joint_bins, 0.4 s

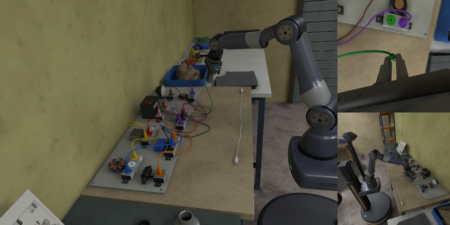R joints 28 32 66 -8 61 -52, 558 -289 139, 26 -27 -93, 41 -84 36, 12. Torso joints 392. Base. Camera 372 1089 684, 26 -85 -46, -96 -24 -11

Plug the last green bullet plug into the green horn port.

133 138 116 159 114 158 1 128 128 128 128
